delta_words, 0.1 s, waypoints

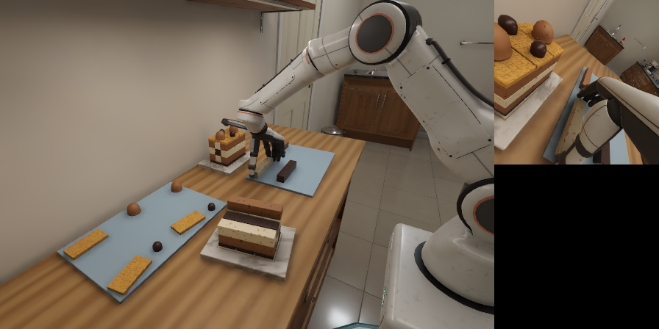R 61 473 890, 1 100 0, 49 -1 87, 136, tips 22 -22 171, 30 151 176, 5 143 178, -18 142 172, -39 142 149. Base. Camera 509, 0 47 88, 100 1 0

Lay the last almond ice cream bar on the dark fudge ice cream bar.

R right 0 cw 1t500507502i500497501m501501500r500500500l500501500 B500500500
